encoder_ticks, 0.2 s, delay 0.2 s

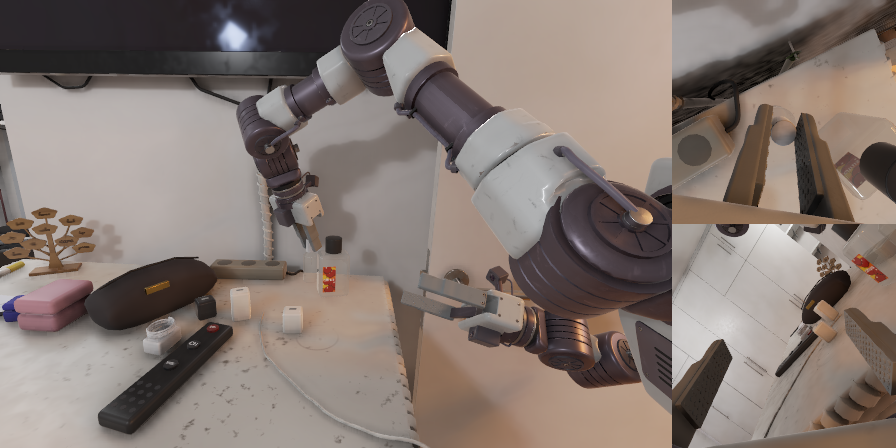R joints 45 1 -99 116 25 -17 -105, 270 315 84, 11 96 25, 78 7 -63, 104. L joints 136 25 120 87 66 31 -55, 479 510 76, 32 -27 -91, -64 -77 0, 21. Torso joints 767. Camera -218 417 320, 96 6 -26, 7 -100 2
2561,2058,919,3363,2330,1856,852,104,3600,2334,3410,3043,2799,2405,1426,21,767

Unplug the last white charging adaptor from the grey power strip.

2561,2057,919,3363,2330,1856,852,104,3603,2337,3407,3040,2800,2409,1426,14,767
